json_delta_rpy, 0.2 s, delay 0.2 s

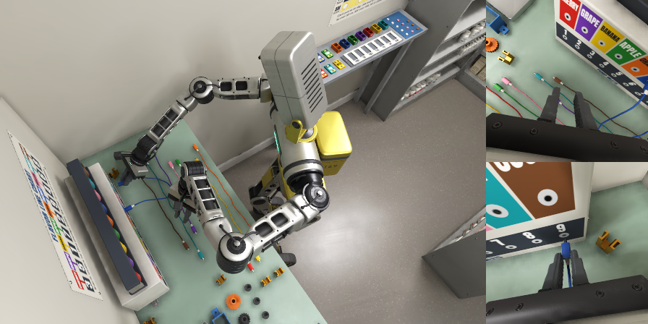R 685 -61 63, 58 29 -76, 44 -90 0, 14. L 454 168 198, 28 36 -89, 78 -63 0, 25. Base. Camera 349 559 1277, -11 -47 -88, -99 14 5

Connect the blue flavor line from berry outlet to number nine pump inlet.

{"right": {"position": {"x": 8.6, "y": 3.8, "z": 0.4}, "rotation": {"roll": -0.2, "pitch": 0.1, "yaw": 0.0}, "grip": 0.00}}
